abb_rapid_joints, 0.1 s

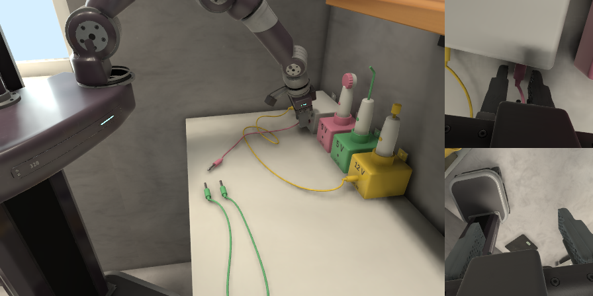R joints 40 -3 16 127 0 41 -40, 262 -357 262, 0 0 -100, 0 -100 0, 94. L joints 35 45 49 45 -34 26 20, 472 549 44, 11 38 -92, 47 -83 -29, 28. Torso joints 738. Base. Camera 584 -338 477, -35 78 -52, 92 38 -4
T_ROB_R: MoveAbsJ [40.0,-3.1,15.6,126.7,0.0,40.8,-40.0], vmax, fine, tool0;
T_ROB_R: g_MoveTo 94.0;
T_ROB_L: MoveAbsJ [35.4,44.8,48.9,44.9,-33.5,26.4,20.1], vmax, fine, tool0;
T_ROB_L: g_MoveTo 27.7;
Set_torso [738.4];
Set_base [0.0,0.0,0.0];

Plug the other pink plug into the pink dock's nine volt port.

T_ROB_R: MoveAbsJ [40.1,-3.2,15.6,126.8,0.0,40.7,-40.2], vmax, fine, tool0;
T_ROB_L: MoveAbsJ [35.3,36.4,52.9,50.9,-34.3,23.1,18.3], vmax, fine, tool0;
